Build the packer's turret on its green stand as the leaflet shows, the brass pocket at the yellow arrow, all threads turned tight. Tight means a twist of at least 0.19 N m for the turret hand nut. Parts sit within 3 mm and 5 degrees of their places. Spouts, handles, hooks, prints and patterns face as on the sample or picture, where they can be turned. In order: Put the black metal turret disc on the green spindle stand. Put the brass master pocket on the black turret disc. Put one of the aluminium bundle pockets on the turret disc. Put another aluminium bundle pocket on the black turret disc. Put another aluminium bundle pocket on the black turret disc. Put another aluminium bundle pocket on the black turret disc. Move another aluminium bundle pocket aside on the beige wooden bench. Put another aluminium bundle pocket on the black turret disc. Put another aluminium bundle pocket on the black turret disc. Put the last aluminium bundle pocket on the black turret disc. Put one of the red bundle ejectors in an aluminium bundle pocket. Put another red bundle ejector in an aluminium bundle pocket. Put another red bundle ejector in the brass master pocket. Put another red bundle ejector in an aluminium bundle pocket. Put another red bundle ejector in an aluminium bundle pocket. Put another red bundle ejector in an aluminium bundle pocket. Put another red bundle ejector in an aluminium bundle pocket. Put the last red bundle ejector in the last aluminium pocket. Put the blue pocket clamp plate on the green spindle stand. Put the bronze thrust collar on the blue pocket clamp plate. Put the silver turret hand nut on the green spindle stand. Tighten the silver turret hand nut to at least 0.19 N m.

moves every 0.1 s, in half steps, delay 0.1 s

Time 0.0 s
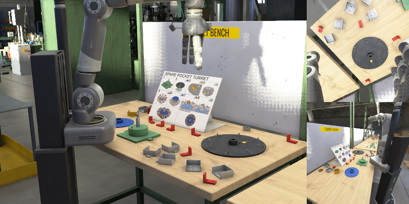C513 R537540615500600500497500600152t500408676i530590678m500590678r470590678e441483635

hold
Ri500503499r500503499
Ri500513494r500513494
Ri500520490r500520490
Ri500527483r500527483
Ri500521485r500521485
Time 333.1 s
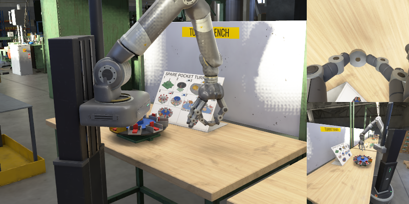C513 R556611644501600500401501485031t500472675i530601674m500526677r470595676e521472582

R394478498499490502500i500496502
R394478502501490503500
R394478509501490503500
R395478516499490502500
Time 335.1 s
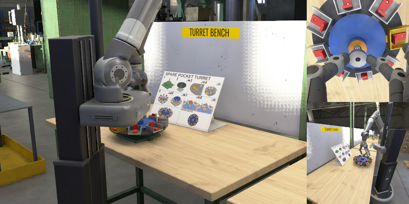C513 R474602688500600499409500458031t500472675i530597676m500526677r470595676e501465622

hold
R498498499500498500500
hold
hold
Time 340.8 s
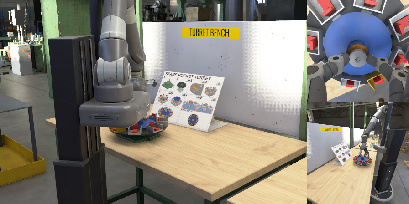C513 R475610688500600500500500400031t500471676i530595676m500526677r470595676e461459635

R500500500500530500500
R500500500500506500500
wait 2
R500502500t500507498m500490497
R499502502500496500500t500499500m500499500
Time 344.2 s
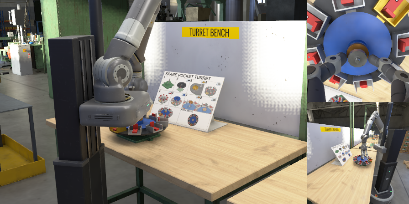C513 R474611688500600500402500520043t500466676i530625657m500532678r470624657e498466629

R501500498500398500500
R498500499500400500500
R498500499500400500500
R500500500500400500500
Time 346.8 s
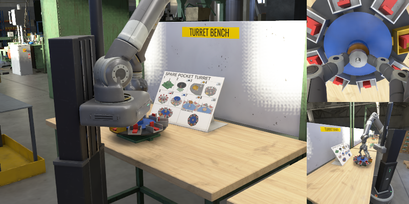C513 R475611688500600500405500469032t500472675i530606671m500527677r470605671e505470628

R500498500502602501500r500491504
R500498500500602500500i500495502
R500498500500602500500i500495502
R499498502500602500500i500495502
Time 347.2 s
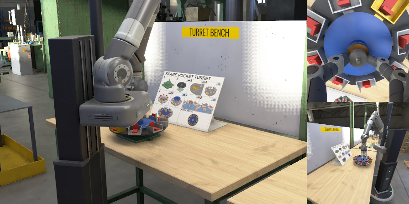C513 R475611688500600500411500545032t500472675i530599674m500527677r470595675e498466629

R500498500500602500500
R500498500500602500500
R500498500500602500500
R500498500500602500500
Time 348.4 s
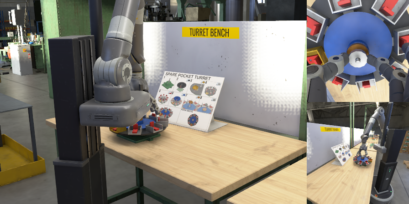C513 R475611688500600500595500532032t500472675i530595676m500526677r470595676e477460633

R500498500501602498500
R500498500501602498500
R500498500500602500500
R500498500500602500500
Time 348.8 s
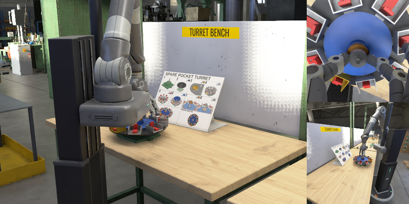C513 R475611688500600500590500455032t500472675i530595676m500527677r470595676e470459634

R500498500500602500500
R500498500501600498500
R500498500501600498500
R500496500500602500500
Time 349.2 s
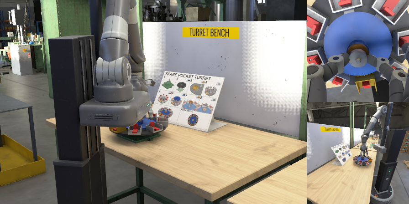C513 R475611688500600500533500405032t500472675i530595676m500527678r470595676e465459635

R500496500500596500500
R500498500500558500500
R500496500500518500500
R500496500500502500500
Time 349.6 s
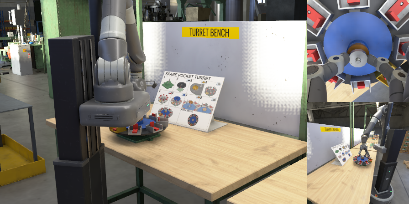C513 R475611688500600500478500402032t500472675i530595676m500527678r470595676e460459636

hold
Rt500510497m500485495
R500498500500498500500t500503499m500495499
R500500500500496500500t500499500m500501500
R500500500500494500500t500498500m500502500
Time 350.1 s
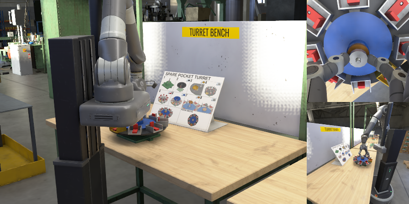C513 R475611689500600500478500402033t500471676i530595676m500528678r470595676e459459636

R501500498500486500500t500496500m500503500
R501500498500452500500t500496500m500503500
R501500498500416500500i500504498m500502500r500504498
R498500499500400500500t500498500i500515492r500516491
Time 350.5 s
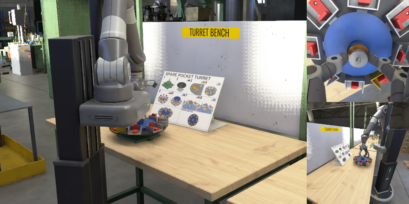C513 R475611689500600500505500400040t500468676i530595676m500531678r470595676e461459636

R498500499500398500500t500498500i500520488r500520489
R500500500500398500500i500519488r500516490
R500500500500398500500i500515489m500501500r500514490
R500500500500398500500
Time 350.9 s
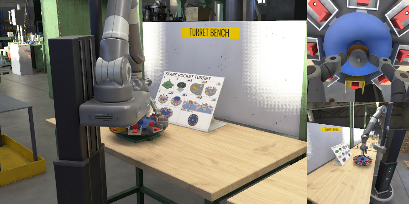C513 R475611689500600500574500433043t500466676i530617663m500532678r470615664e466459635

R501500498500398500500i500505495r500507495
R499500497499398502500i500503497r500504497
R498500499499400502500
R500500500500400500500
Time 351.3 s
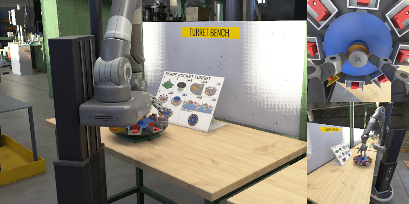C513 R475611688500600500600500505044t500465676i530624657m500533678r470624658e473460634

R500498500500398500500
R500498500500398500500
R502500501500400500500
R501502498500400500500
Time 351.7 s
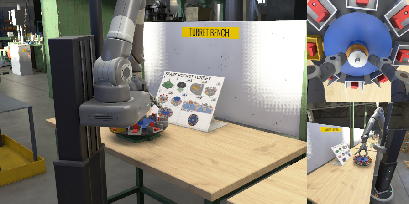C513 R475611689500600500568500574044t500465676i530624657m500533678r470624657e479460632

R498500499500398500500
R500498500500398500500
R500500500498400499500
R500500500498400499500e540514495
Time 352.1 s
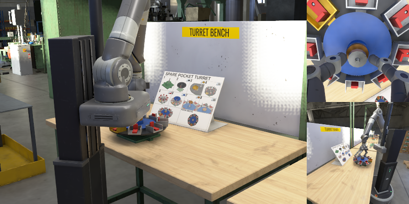C513 R475611689500600500496500600044t500465676i530624657m500533678r470624657e485462631

R500500500500398500500
R501500498499398502500
R501500498499398502500
R500500500500400500500
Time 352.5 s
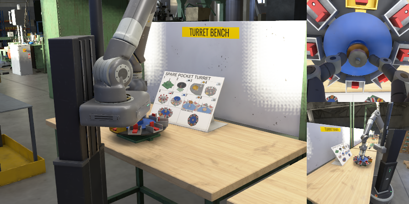C513 R475611688500600500427500568044t500465676i530624657m500533678r470624657e494464630

R500500500500400500500
R500500500500398500500
R500500500500398500500
R500500500500400500500
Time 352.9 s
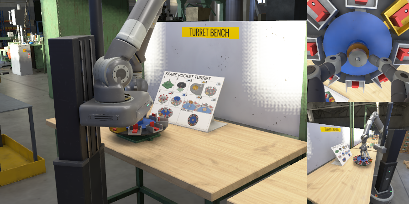C513 R475611688500600500400500497044t500465676i530624657m500533678r470624657e501468628

R500500500500400500500
R500500500500398500500
R500500500501398498500
R500500500501398498500
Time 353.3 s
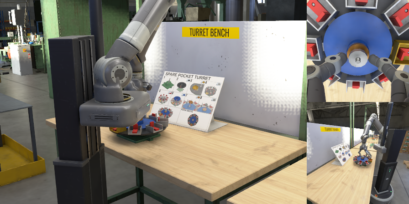C513 R475611689500600500431500428044t500465676i530624657m500533678r470624657e508472627

R498500499500406500500
R501500498500442500500
R500500500
hold
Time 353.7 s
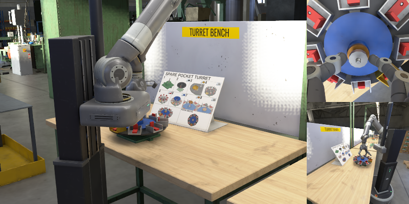C513 R475611688500600500479500402044t500465676i530624657m500533678r470624657e513475626

hold
Rt500504500m500496500
Rt500505500m500495500
Rm500495500
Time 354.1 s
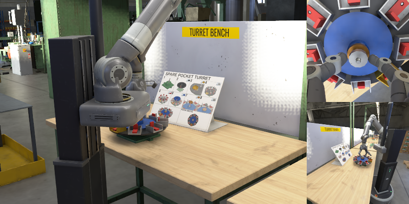C513 R475611689500600500479500402041t500467676i530624657m500531678r470624657e513475627

Rt500505500m500495500
Rt500504500m500500499
Rt500501500m500498499
Rt500504498i500498502m500490497r500497502
Rt500509497i500496504m500482495r500494505
R500500500500506500500t500513496i500492506m500478493r500492506
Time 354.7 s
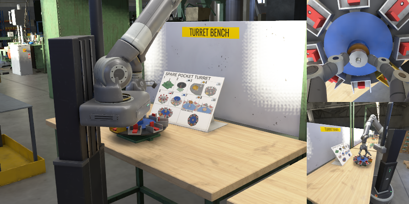C513 R475611688500600500478500402033t500471675i530623658m500528678r470622659e513475627

R500500500500542500500i500492506r500492506
R500500500500582500500i500492506r500492506
R500500500500600500500i500492505r500492505
R500498500500604500500i500492505r500492505
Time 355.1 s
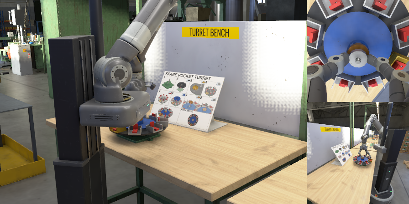C513 R475611688500600500441500419032t500472675i530614665m500527678r470613666e510473627

R500498500500604500500i500492505r500492505
R500500500500602500500i500493504r500492505
R500498500500602500500i500493504r500492505
R500498500500604500500i500493504r500491504
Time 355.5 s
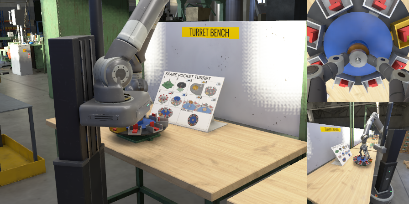C513 R475611688500600500401500485031t500472675i530604671m500527678r470603672e504469628

R500500500500604500500
R500498500500602500500i500495503r500496502
R500498500500602500500i500495503
R500498500500602500500
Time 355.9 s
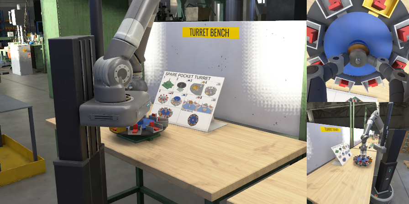C513 R475611688500600499420500559031t500472675i530598675m500527678r470595676e496466630

R500498500502602501500
R500498500500602500500
R500498500500602500500
R500498500500604500500
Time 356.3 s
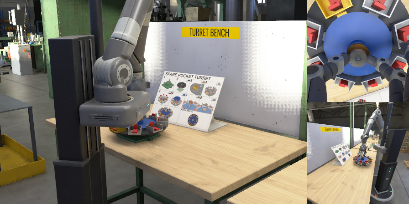C513 R475611688500600500485500599031t500472676i530595676m500526678r470595676e489463631

R500498500501602498500
R500498500501602498500
R500498500500602500500
R500498500500602500500
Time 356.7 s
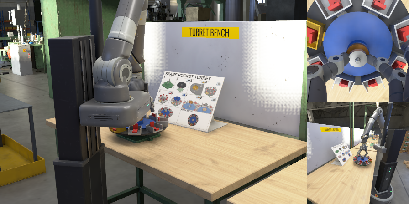C513 R475611688500600500560500580031t500472676i530595676m500526678r470595676e482461632

R500498500500602500500
R500498500500604500500
R500498500501604498500
R500498500501602498500
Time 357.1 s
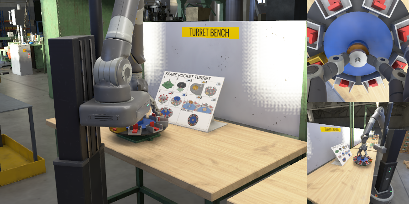C513 R475611688500600499599500514031t500471676i530595676m500526678r470595676e476460633

R500498500500602500500
R500498500500602500500
R500498500501602498500
R500498500501602498500
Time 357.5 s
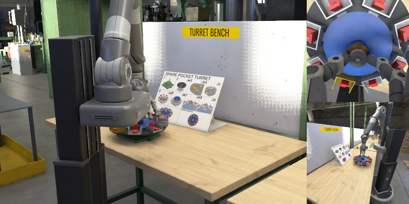C513 R475611688500600500580500440031t500471676i530595676m500526678r470595676e470460634

R500498500500602500500
R500498500500602500500
R500498500500602500500
R500498500500596500500
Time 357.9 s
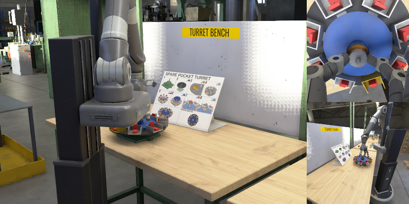C513 R475611688500600500514500401032t500472676i530595676m500527678r470595676e463459635

R500498500500558500500
R500498500501520498500
hold
hold
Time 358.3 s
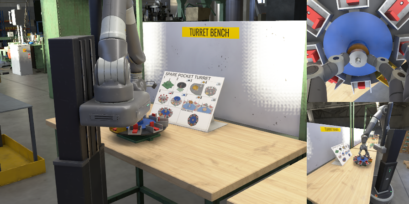C513 R475611688500600500477500403032t500472676i530595676m500527678r470595676e460460636

hold
hold
R500498500500498500500t500507498m500490497
R500500500500496500500t500501500m500499500
R500500500500494500500t500498500m500501500
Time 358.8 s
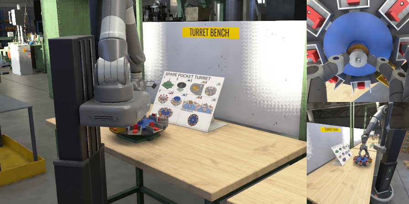C513 R475611688500600500479500402032t500472676i530595676m500527678r470595676e460460636

R500500500500484500500t500497500m500502500
R500500500500448500500t500496500m500503500
R500500500500412500500t500496500m500503500
R501500498500396500500
